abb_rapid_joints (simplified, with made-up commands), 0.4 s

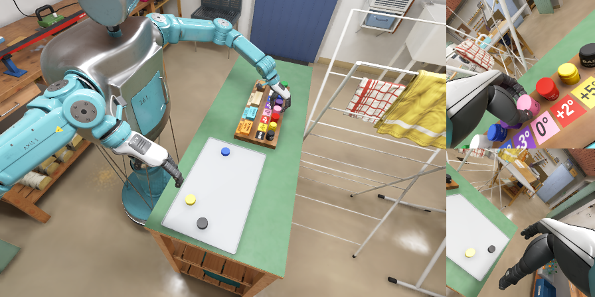R joints 111 89 -71 140 86 -87 51, 368 -330 308, 0 0 -100, 100 0 0, 96, tips 15 -12 123, 21 106 124, 4 106 125. L joints 79 52 -85 82 57 -48 41, 620 330 68, 0 -1 -100, -100 0 0, 30, tips 14 -22 124, 25 -68 125, 5 -66 125. Torso joints 302. Base. Camera 602 -576 797, -17 60 -78, 95 32 4
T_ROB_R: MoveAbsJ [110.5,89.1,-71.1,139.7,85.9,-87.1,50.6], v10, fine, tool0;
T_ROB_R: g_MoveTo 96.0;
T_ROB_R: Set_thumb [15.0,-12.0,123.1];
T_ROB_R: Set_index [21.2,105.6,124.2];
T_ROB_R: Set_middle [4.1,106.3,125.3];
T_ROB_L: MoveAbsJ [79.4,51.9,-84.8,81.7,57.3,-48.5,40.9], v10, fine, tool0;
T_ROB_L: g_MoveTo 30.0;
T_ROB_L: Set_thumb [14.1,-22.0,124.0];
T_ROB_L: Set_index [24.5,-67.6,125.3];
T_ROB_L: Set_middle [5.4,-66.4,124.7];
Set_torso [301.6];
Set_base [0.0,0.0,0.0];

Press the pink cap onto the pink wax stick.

T_ROB_R: MoveAbsJ [110.5,89.1,-71.1,139.6,85.9,-87.1,50.6], v10, fine, tool0;
T_ROB_L: MoveAbsJ [79.4,51.9,-84.9,81.6,57.3,-48.5,40.8], v10, fine, tool0;
T_ROB_L: g_MoveTo 35.6;
T_ROB_L: Set_thumb [13.9,-18.9,124.2];
T_ROB_L: Set_index [24.2,-70.3,125.4];
T_ROB_L: Set_middle [5.4,-70.1,124.9];
